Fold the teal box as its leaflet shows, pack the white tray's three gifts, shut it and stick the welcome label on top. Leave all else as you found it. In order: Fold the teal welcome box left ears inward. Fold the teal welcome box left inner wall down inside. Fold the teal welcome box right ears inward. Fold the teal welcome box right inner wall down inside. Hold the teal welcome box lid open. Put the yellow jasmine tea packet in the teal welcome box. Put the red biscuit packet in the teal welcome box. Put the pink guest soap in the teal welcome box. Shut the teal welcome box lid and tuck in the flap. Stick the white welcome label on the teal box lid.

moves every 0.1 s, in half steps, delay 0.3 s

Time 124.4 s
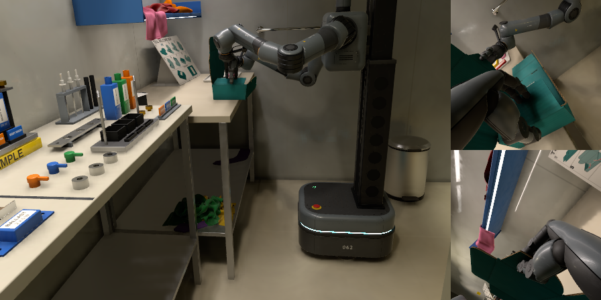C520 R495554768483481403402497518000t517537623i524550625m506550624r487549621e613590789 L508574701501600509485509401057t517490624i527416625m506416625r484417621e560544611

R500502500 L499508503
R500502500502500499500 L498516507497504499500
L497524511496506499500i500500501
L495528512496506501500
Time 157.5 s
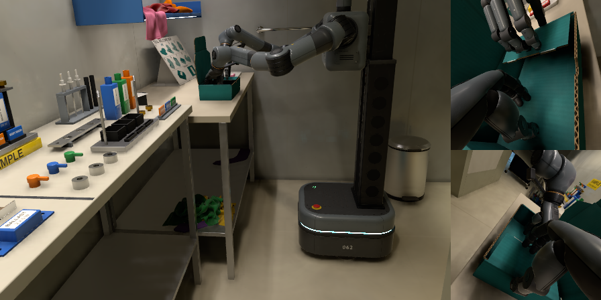C520 R499578751498600493477493403059t517508623i527585625m506582624r484584621e583561801 L488594719501600498547498412042t516482624i526424625m506424625r485424621e552549628

R497520503t500503500m500501500
R497514503
Rt499502500
hold
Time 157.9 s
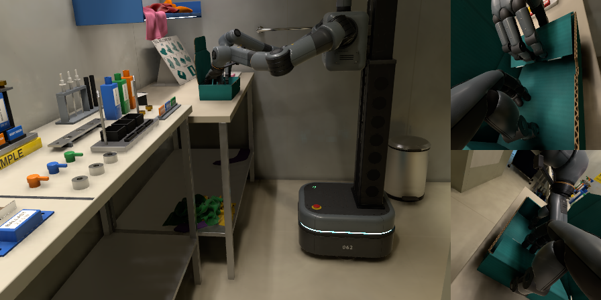C520 R499583752499600498477498403058t517509623i527584625m506584625r484584621e583562801 L488594719501600498547498412042t516482624i526424625m506424625r485424621e552549628

Rm500499500
hold
R494506502t500501500i500496500m500499500r500496500 Lm500501500
R494508500i500495500m500499500r500495500
R493508498i500495500m500499500r500495500
R495510497t501508500m500498500
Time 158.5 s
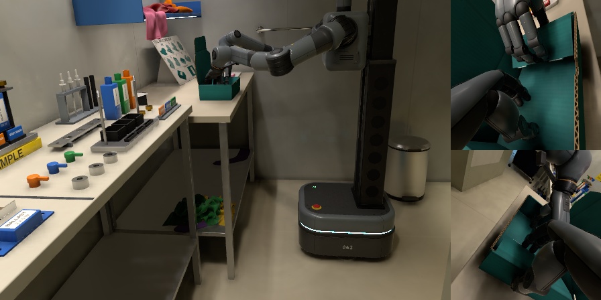C520 R499585752499600498477498403058t516510623i527584625m506585625r484584621e584563801 L488594719501600498547498412042t516482624i526424625m506424625r485424621e552549628

R494512495i500498500r500499500
R494512495t501509500m500498500 Lm500499500
R494512495i500498500r500499500
R494514495t501510500 Li500499501
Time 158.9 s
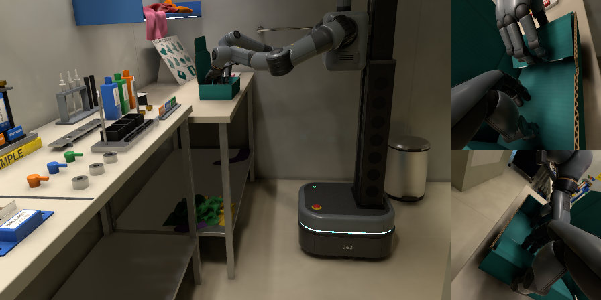C520 R499585752499600498477498403055t516510623i527580625m506584625r485579621e584563800 L488594719501600498547498412041t516482624i526424625m506425625r485424621e552549628

R494516495t501511500i500497500m500499500
R495516497t501512499m500499500r500499500
R495516497t501513499i500497500m500498500r500498500
R495516497t501513499
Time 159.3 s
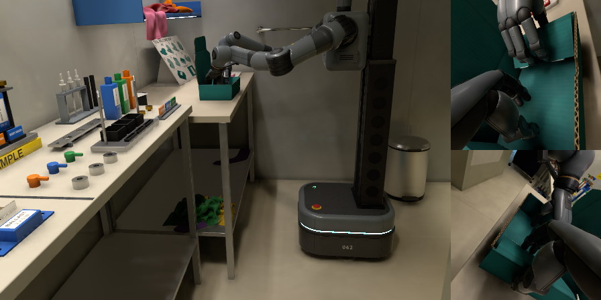C520 R499586752499600499477499403053t517511624i526579625m506582625r485578621e584563800 L488594719501600498547498412042t516482624i526424625m506424625r485424621e552549628

R497516497t500513498i500497499r500498500
R497516497t501517498i500494499m500496499r500498500
R495516497t501518497i500493499m500495499r500498500
R495516497r500498500 Li500498500
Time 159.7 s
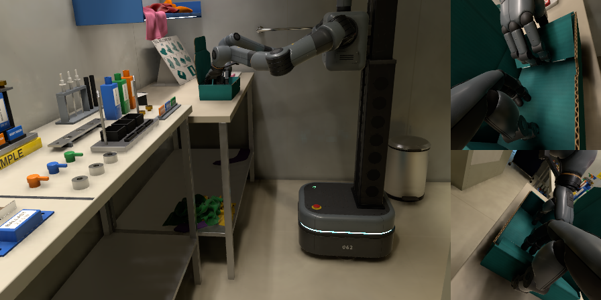C520 R499588753499600499477499403049t517513624i526577625m506581625r485577621e584563800 L488594719501600498547498412041t516482624i526425625m506424625r485424621e552549628

R497516497497500499500t501517498r500497500
R497516497t501518497i500494499m500499500
R497516497496500501500t502520497i500492499m500496500r500497500
R497514497t502521496i500492499m500495500r500497499
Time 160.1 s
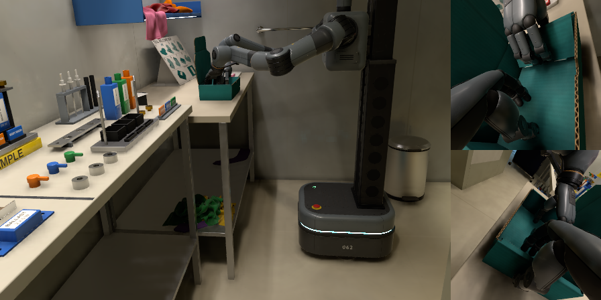C520 R499590753499600499476499403041t516517623i526573624m506576624r485575621e585564800 L488594719501600498547498412041t516482624i526425625m506424625r485424621e552549628

R495514497t502521496i500492499r500497499 Lm500501500
R495512497496500499500t503520495m500498499r500497500
R496512495t502522495i499491498m500496499r500498500
R497510497t502520495i499490498m500495499r500498500 Li500497501
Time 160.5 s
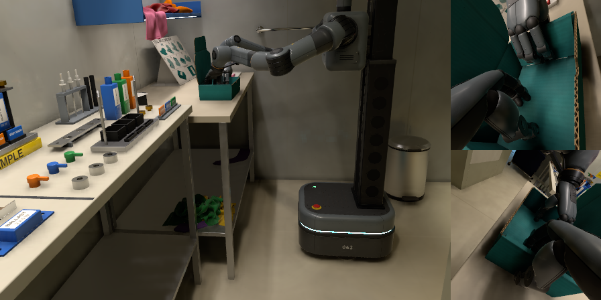C520 R499591755499600498476498403032t516522623i526569624m506573624r485571621e586565801 L488594719501600498547498412042t516482624i526424624m506424624r485424621e552549628

R497510497496498499500t502521494r500497500
R495510497t503521494i499489497 Lm500499501
R496510499t503522493i499488496m500497499r500497499
R496510501498500501500t503522493m500496499r500496499 Li500497502
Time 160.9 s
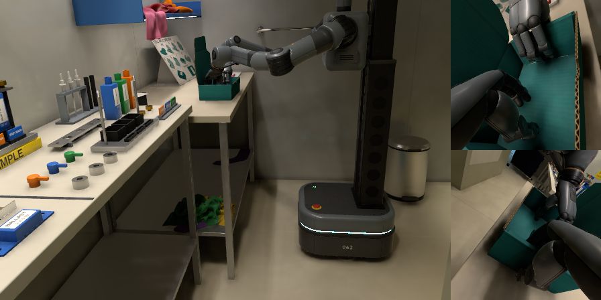C520 R500592755499600497476496403024t516528622i525567624m506569623r485569621e586565801 L488594718501600498548498412041t516482624i526425624m506425624r485424621e552549628

R496510501496500501500t503523492i499488496 Li500496501
R496510501i499487496m500496499 Li500496501
R496510501497500499500t503523492i499486496r500496499
R497510503t503524491m500495498 L501526497
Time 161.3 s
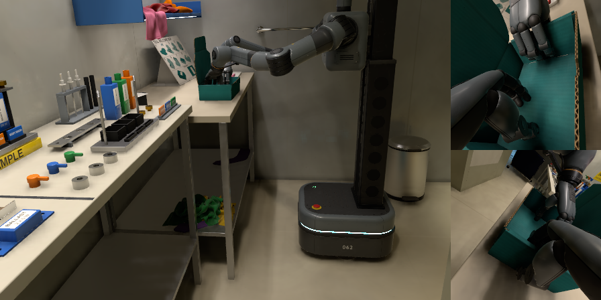C520 R500592756498600495477495403021t516529622i525566624m506568623r486568621e587566801 L488594718501600498548498412041t516482624i526425625m506425625r485424621e552549628

Rt503527491i499482495m500492498r500495499
Rt503528490i499481494m500491498 Lm500499500
hold
Rt504528489i499482494r500495499 Li500496501
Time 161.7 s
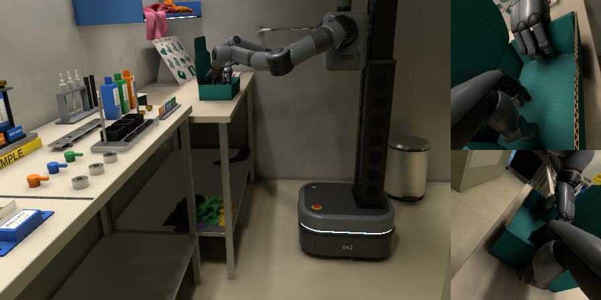C520 R500592756498600494477493403020t516531622i525567624m506568623r486568621e587566802 L488594718501600498548498412041t516482624i526425625m506424625r485424621e552549628

Rt504529487i499482493m500492497r500495499 L501526496
Rt504529487i499483493m500492497 Li500495501
R494508495t504529487i499484494m500493498r500496499 Li500494501
Rt505528487i499485494r500498500
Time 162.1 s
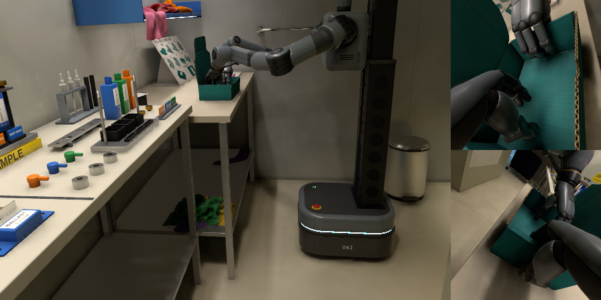C520 R500592757498600494476494403011t516535621i525561623m506563623r486564620e588566802 L488594718501600498548498412041t516482624i526426625m506424625r485424621e552549628

R494506495r500498500
Rt505529486i499484493m500494498r500497499 Li500493501
R495508497r500496499 Lm500500499
R495508497 Li501493500
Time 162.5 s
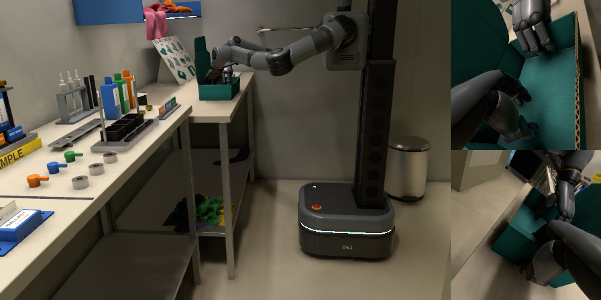C520 R500592758498600494476494403003t516538621i525558623m506559622r486561620e588566802 L488594718501600498548498412041t516482624i526426625m506424625r485424621e552549628

R496508499m500493497 Lm500501500
R496508499
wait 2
Rt502515494i499491497m500496498r500498499
Rt500499500i500499500m500499500r500499500 Li500494502
Ri500501500m500501500r500501500
Rt500499500i500502500m500502500r500502500
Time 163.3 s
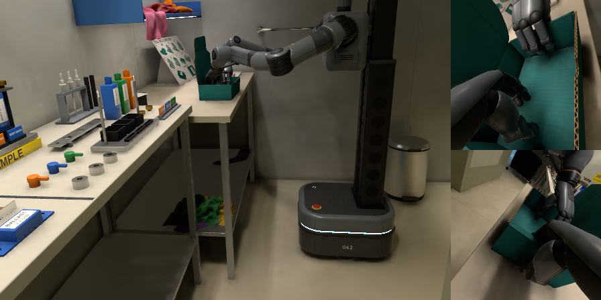C520 R500592758498600494477493403003t516539621i525558623m506560622r486561620e588566802 L488595718501600498547498412042t516482624i526424624m506424624r485424621e552549628

Rt500499500i500502500m500503500r500503500
Rt500499500i500503500m500503500r500503500
Rt501488501i501510501m500509501r499509500
Rt501480501i501514501m500513501r499512501
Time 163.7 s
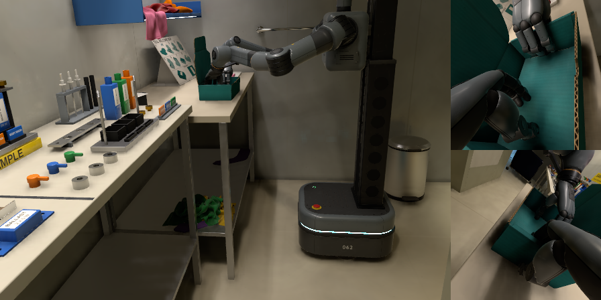C520 R500593758498600494477493403008t516536621i525560623m506561622r486562620e588566802 L488594718501600498547498412041t516482624i526424625m506424625r485424621e552549628

R496502501t501483502m500510502
Rt500491501m500506501
Rt500498501
Ri500501500
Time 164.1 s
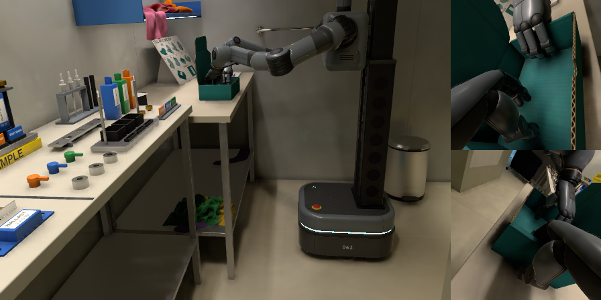C520 R500593757498600494477493403027t516526622i526569624m506570623r485571620e588566802 L488594718501600498547498412041t516482624i526425625m506424625r485424621e552549628

hold
Li501493500
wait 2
R496496501
R496482501
R496462501
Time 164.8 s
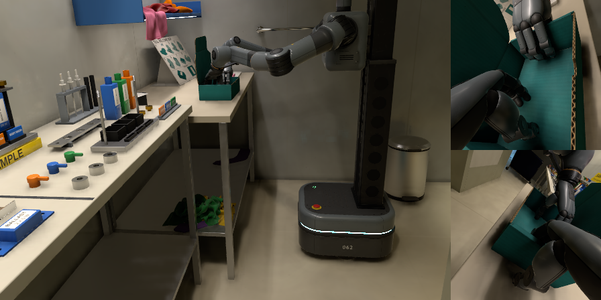C520 R500593758498600493477493403042t517517624i526575624m506576624r485576621e588566802 L488595718501600498547498412041t516482624i526424624m506424624r485424621e552549628

R497444503
R499438509 Li500493502
R499442517 Lm500499501
R500460525497500499500
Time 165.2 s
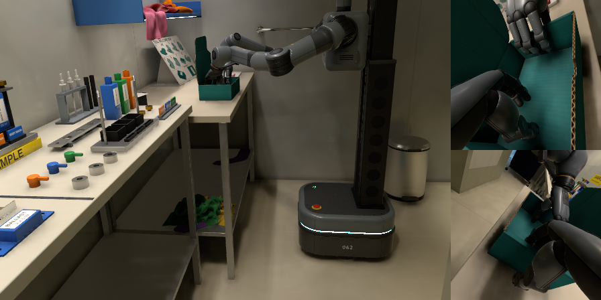C520 R500586758498600494476493403042t517517624i526575624m506576624r485576621e587565803 L488595718501600498547498412041t516482624i526424624m506424624r485424621e552549628

R500482527496498499500e505488515 Li501492501
R499506523
R498520513
R495528506
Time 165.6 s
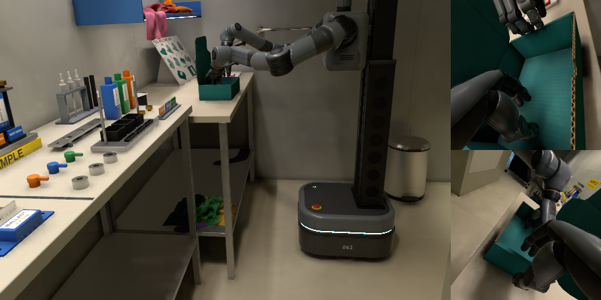C520 R501575761498600492477492403042t517517624i526575624m506576624r485576621e586560805 L488594718501600498547498412041t516482624i526425625m506424625r485424621e552549628

R496530501 Lm500500499
R497534503
R495538504m500501503
R495538506
